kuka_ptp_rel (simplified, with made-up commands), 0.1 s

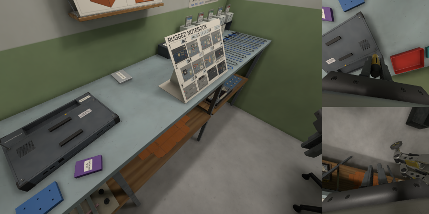R joints 79 102 -81 130 -89 87 -44, 270 -399 977, 0 0 -100, -95 31 -1, 13. L joints 49 96 -45 103 -85 93 -162, 334 497 1017, 0 0 -100, -17 99 0, 21. Torso joints 433. Base. Camera 120 -2 1306, 69 -2 -72, -3 -100 0

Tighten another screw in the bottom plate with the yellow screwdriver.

R: PTP_REL {A1 0.00, A2 -0.10, A3 0.01, A4 -0.03, A5 -0.01, A6 0.04, A7 0.07}
L: PTP_REL {A1 -0.17, A2 -0.43, A3 0.55, A4 -0.40, A5 -0.22, A6 0.51, A7 9.67}
L: GRIP(0.0)
